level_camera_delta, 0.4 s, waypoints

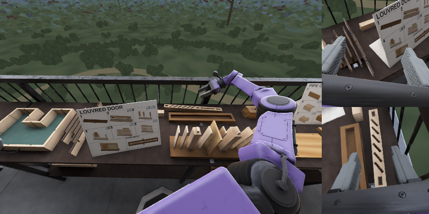R 285 494 592, -78 62 5, 7 0 100, 52. L -539 304 166, 43 49 76, 82 15 -56, 94. Base. Camera 1482, 0 73 68, 100 0 0

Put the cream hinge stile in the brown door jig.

R519583495501503507500 L500500500 B500500500
